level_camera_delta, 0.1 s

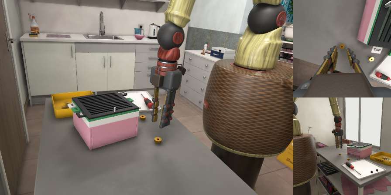R 70 335 642, -2 100 -2, -71 0 70, 34. Camera 434, 3 37 93, 100 -7 0

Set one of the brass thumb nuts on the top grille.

R500535499501495498500
